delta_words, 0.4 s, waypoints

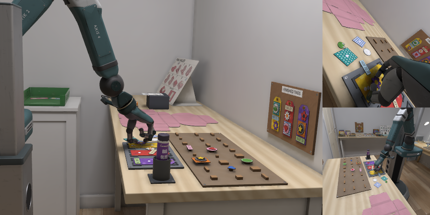R -56 335 1191, 1 100 0, 87 -1 49, 12, tips 18 27 107, 18 65 108, 6 43 67. Base. Camera 343, 1 17 99, 100 -4 0

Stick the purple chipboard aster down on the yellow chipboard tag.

R left 10 up 22 near 43 cw 4 close 3t500501499i501496499m500500500 B500500500
